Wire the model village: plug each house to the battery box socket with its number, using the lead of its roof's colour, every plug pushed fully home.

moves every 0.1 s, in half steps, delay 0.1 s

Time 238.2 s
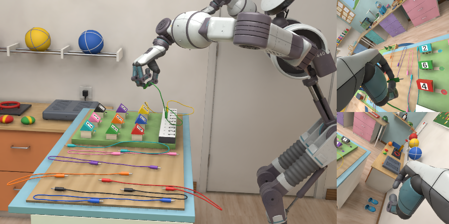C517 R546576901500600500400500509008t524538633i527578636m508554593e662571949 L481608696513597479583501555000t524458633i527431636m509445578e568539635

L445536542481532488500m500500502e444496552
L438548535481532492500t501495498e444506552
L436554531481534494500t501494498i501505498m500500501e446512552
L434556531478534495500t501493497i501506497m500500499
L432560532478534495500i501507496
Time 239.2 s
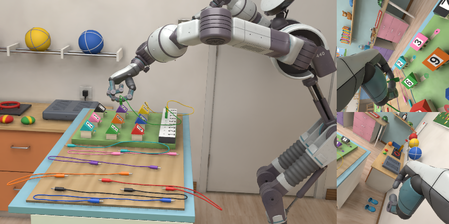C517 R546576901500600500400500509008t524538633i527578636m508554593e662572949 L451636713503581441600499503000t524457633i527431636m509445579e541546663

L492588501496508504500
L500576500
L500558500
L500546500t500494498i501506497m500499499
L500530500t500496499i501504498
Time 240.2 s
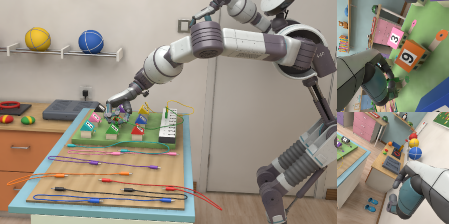C517 R546576901500600500400500509008t524538633i527578636m508554593e662572949 L449657713498579438600500498000t524457634i527431636m509444580e537555667

L504508502
L507514505
L506516503
L500512496
L495510491
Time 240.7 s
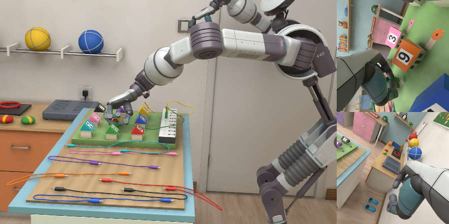C517 R546576901500600500400500509008t524538633i527578636m508554593e662572949 L449660713498579438600500498000t524457634i527431636m509444580e537557667

L495508491
L496508496
L500506500
L502504504
L501502508
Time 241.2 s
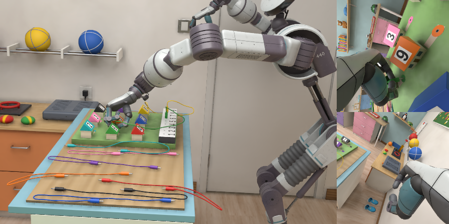C517 R546576901500600500400500509008t524538633i527578636m508554593e662572949 L449662712499579438600500498000t524457633i527431636m509444580e537557667

L501500508i501505497
L501500508t501495498i501506497
L503500510t501494497i501507496m500500499
L503500512t501493497
L503500512t501492497i501508495
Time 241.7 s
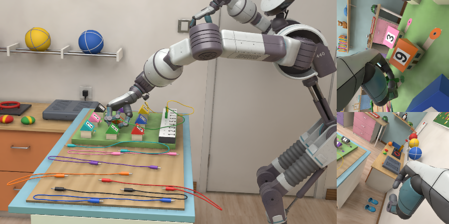C517 R546576901500600500400500509008t524538633i527578636m508554593e662572949 L449662714498579438600500498000t524457633i527431636m509444580e536557669

L501500510i502509495
L503500510
L503500510
hold
L500502504
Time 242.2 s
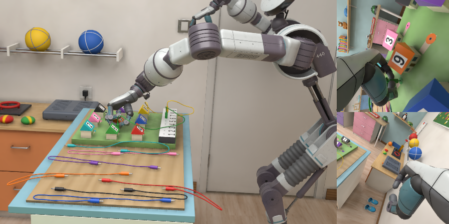C517 R546576901500600500400500509008t524538633i527578636m508554593e662572949 L450661717498579438600500498000t524457634i528431636m509444579e535557670

hold
hold
hold
hold
Lt503486493i503514491m500500501
L502504500t504478488i504521485
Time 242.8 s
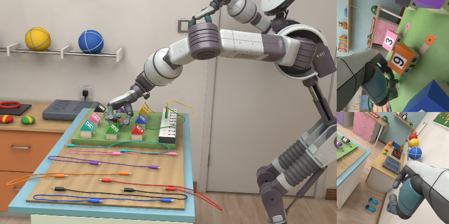C517 R546576901500600500400500509008t524538633i527578636m508554593e662572949 L450661717498579438600500498000t524457634i528431636m509444579e535557670

L502506500t504476487i503523483
L502510500t504476486i499523484m500500499
L502512498
L502514498
hold
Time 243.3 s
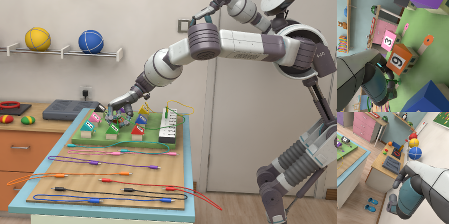C517 R546576901500600500400500509008t524538633i527578636m508554593e662572949 L450662717498579438600501498000t522457635i528431636m509444579e535558671

hold
L502504498
L502500498
hold
hold
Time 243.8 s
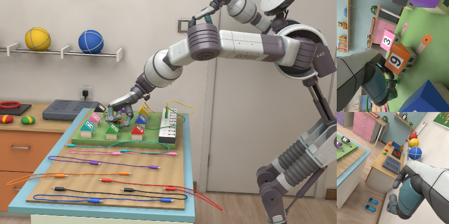C517 R546576901500600500400500509008t524538633i527578636m508554593e662572949 L450663718498579438600500498000t523457635i528431636m509444579e535558671

hold
hold
hold
Lt504477486i504521486
Lt502489495i502510495
Lt500501500i500501500
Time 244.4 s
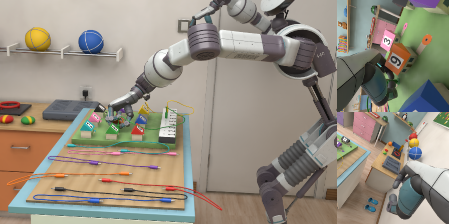C517 R546576901500600500400500509008t524538633i527578636m508554593e662572949 L450663717498579438600500498000t523457635i528431636m509444579e535558671

Li500499500
hold
Lt500502500i500498500
Lt500503500i500498500
Lt500506500i499493500m500501502
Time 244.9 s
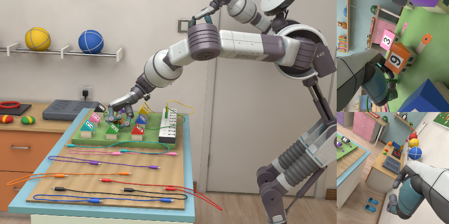C517 R546576901500600500400500509008t524538633i527578636m508554593e662572949 L450663717498579438600500498002t523459635i528429636m509444579e535558670

Lt501503499i499494499m500501507
Lt501500499i499496499m500502509
Lt501498499m500501509
Lm500500507
L500498500
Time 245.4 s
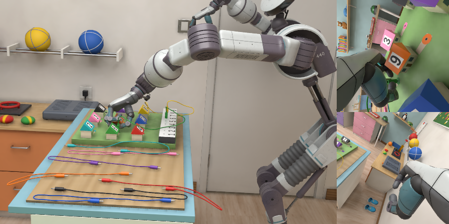C517 R546576901500600500400500509008t524538633i527578636m508554593e662572949 L450663717498579438600500498005t524461633i527423635m509446590e535558670

L500490498t500499500m500499503
L500480496
L499472494e507490489
L501470494e510488485
L500478496e505492493
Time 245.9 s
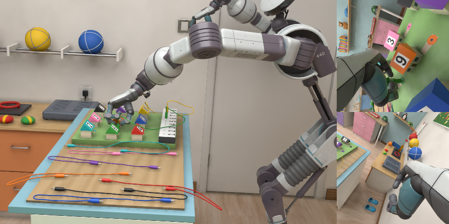C517 R546576901500600500400500509008t524538633i527578636m508554593e662571949 L450658716498579438600500498005t524460634i527423635m509445593e537556668

hold
hold
hold
hold
L503498494t500498500i500503500
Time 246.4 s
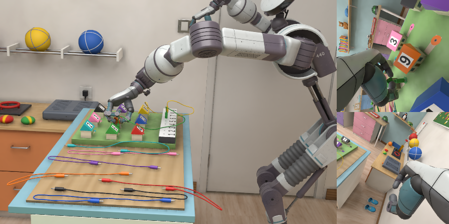C517 R546576901500600500400500509008t524538633i527578636m508554593e662572949 L450657716498579438600500498005t524460634i527423635m509445593e537555668

L503498488t500495500i500505500
Li500505500
L500502496t500496500i500505500
Lt500497500i500505500
Lt500497500i500505500
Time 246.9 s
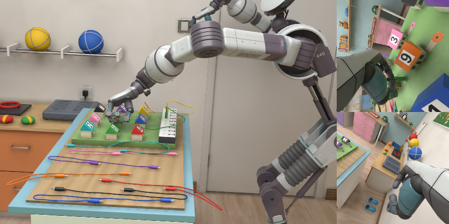C517 R546576901500600500400500509008t524538633i527578636m508554593e662572949 L450657715498579438600500498000t524455634i527430636m509445593e537555667

L500502500t500496500i500505500
Lt500496499i501505499
L500508502t500495499i501506498
L500514504t500500499i500501499
L500518504t501494497i501506497m500500498
